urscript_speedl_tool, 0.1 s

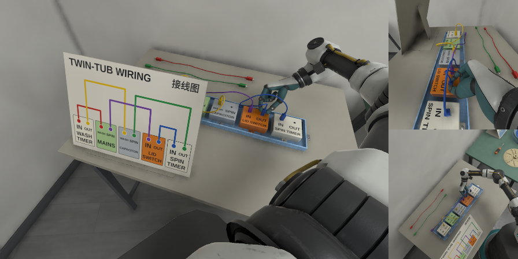R 278 492 470, -30 79 -54, -85 3 52, 1, tips 14 37 124, 16 61 125, 7 45 62, -10 43 56, -22 42 51. Base. Camera 557, 2 80 60, 100 -3 0

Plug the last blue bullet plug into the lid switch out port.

speedl(in_tool([0.000, 0.000, 0.000, 0.00, 0.00, 0.00]), a=5)
rq_move(244)
set_thumb([0.000, 0.000, 0.000])
set_index([0.000, 0.000, 0.000])
set_middle([0.000, 0.000, 0.000])
set_ring([0.000, 0.000, 0.000])
set_little([0.000, 0.000, 0.000])
set_base([0.000, 0.000, 0.00])
